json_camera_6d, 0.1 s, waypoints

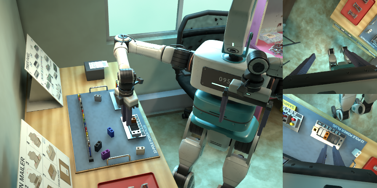R -69 130 1450, -1 80 59, 57 49 -66, 23. L 356 111 1099, -2 81 58, -86 -31 40, 128. Base. Camera 1035, 2 -81 -58
{"right": {"position": [-0.069, 0.130, 1.450], "rotation": [0.820, -0.331, 0.468, 0.573, 0.493, -0.655], "gripper": 0.023}, "left": {"position": [0.356, 0.111, 1.099], "rotation": [-0.508, 0.492, -0.707, -0.861, -0.309, 0.403], "gripper": 0.128}, "base": [0.000, 0.000, 0.000]}

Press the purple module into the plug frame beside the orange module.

{"right": {"position": [-0.089, 0.148, 1.423], "rotation": [0.550, -0.482, 0.681, 0.835, 0.334, -0.438], "gripper": 0.051}, "left": {"position": [0.357, 0.111, 1.099], "rotation": [-0.508, 0.492, -0.707, -0.861, -0.310, 0.403], "gripper": 0.128}, "base": [0.000, 0.000, 0.000]}
